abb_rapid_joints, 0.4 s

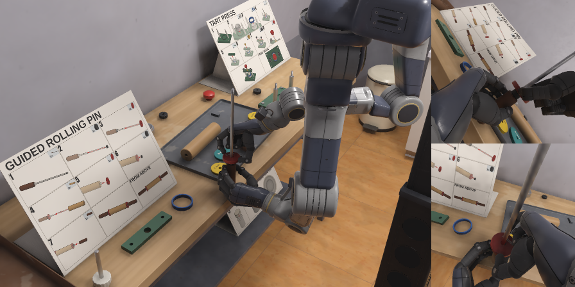R joints -28 0 -20 92 -19 -49 63, 387 98 102, 4 43 -90, 100 0 4, 28, tips 16 18 107, 16 76 108, 6 45 63, -10 43 56, -22 41 51. L joints -59 -4 1 38 66 86 59, 387 99 67, 88 -45 14, -44 -89 -11, 20, tips 15 -28 124, 21 -64 126, 4 -63 125, -12 -61 121, -28 -59 109. Torso joints 748. Base. Camera -273 969 904, 52 -64 -57, -77 -64 0
T_ROB_R: MoveAbsJ [-27.8,-0.3,-20.2,92.1,-18.7,-49.1,62.7], vmax, fine, tool0;
T_ROB_R: g_MoveTo 28.0;
T_ROB_R: Set_thumb [15.7,17.7,107.3];
T_ROB_R: Set_index [16.1,76.3,107.7];
T_ROB_R: Set_middle [6.2,45.1,63.1];
T_ROB_R: Set_ring [-9.7,43.1,55.8];
T_ROB_R: Set_little [-21.8,41.5,51.2];
T_ROB_L: MoveAbsJ [-58.5,-4.3,1.1,38.1,66.0,86.4,58.6], vmax, fine, tool0;
T_ROB_L: g_MoveTo 20.3;
T_ROB_L: Set_thumb [15.0,-28.0,124.5];
T_ROB_L: Set_index [21.2,-64.0,125.9];
T_ROB_L: Set_middle [3.9,-62.6,125.3];
T_ROB_L: Set_ring [-12.4,-60.7,121.3];
T_ROB_L: Set_little [-28.2,-58.5,108.7];
Set_torso [747.9];
Set_base [0.0,0.0,0.0];

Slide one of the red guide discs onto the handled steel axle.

T_ROB_R: MoveAbsJ [-27.9,-0.1,-20.3,92.1,-18.7,-49.3,62.9], vmax, fine, tool0;
T_ROB_R: g_MoveTo 34.9;
T_ROB_R: Set_thumb [14.5,12.5,110.4];
T_ROB_R: Set_index [15.0,81.5,111.5];
T_ROB_R: Set_middle [6.2,44.3,62.7];
T_ROB_R: Set_ring [-9.8,42.5,56.0];
T_ROB_R: Set_little [-21.2,40.6,52.0];
T_ROB_L: MoveAbsJ [-58.5,-4.4,1.0,37.8,66.3,85.9,58.5], vmax, fine, tool0;
T_ROB_L: g_MoveTo 5.2;
T_ROB_L: Set_thumb [10.0,-58.1,112.5];
T_ROB_L: Set_index [20.3,-45.6,119.6];
T_ROB_L: Set_middle [4.5,-56.7,122.5];
T_ROB_L: Set_ring [-11.9,-53.5,119.0];
T_ROB_L: Set_little [-27.4,-55.8,107.9];
Set_base [0.1,0.0,0.0];
